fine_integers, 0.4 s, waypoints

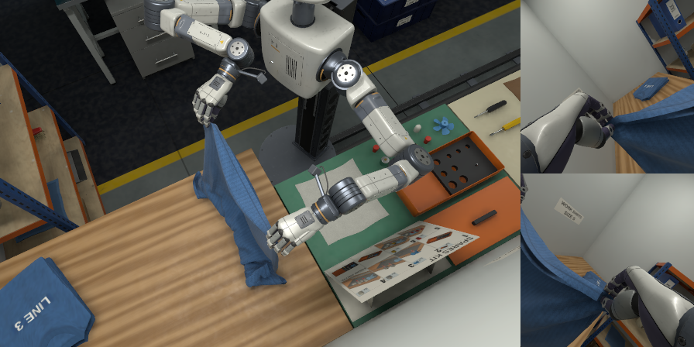R 493 25 1231, 49 6 -87, 86 12 50, 0, tips 16 47 121, 20 62 126, 3 59 125, -13 53 122, -28 55 109. L 617 429 1232, 48 -15 -86, -83 26 -50, 0, tips 17 -45 122, 22 -60 125, 4 -59 125, -12 -53 122, -28 -55 109. Base. Camera 802 610 2201, -27 -32 -91, -71 71 -4
49293,2521,123119,17993,20698,5465,0,1648,4702,12130,1996,6202,12635,344,5850,12537,-1252,5293,12187,-2800,5470,10896,61747,42869,123188,-16418,22291,-6013,0,1746,-4457,12155,2229,-5989,12549,410,-5859,12534,-1232,-5301,12174,-2764,-5498,10896,0,0,0

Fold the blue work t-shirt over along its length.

47501,6074,123157,17320,21352,5689,0,1886,6910,10925,1984,4055,11790,439,4997,12158,-1252,5308,12188,-2791,5466,10897,57356,47227,123172,-17067,21665,-5828,0,1923,-6674,11037,2026,-4167,11809,467,-5003,12135,-1233,-5340,12176,-2756,-5494,10897,1329,-435,-581
